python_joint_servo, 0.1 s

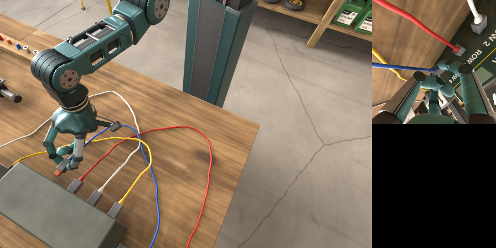R joints -8 24 68 1 -91 -9, 603 91 925, 62 20 -76, 73 21 65, 26, tips 0 29 106, 16 9 150, -14 8 150. Torso joints 835. Base. Camera 582 430 1455, -43 -32 -84, -67 74 6
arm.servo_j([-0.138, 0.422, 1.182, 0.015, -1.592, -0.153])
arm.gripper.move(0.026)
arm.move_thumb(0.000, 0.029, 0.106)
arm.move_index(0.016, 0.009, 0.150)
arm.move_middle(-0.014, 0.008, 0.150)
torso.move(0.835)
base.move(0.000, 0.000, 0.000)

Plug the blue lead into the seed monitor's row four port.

arm.servo_j([-0.144, 0.446, 1.139, 0.007, -1.575, -0.148])
arm.gripper.move(0.011)
arm.move_index(-0.009, -0.005, 0.132)
arm.move_middle(0.011, -0.006, 0.132)
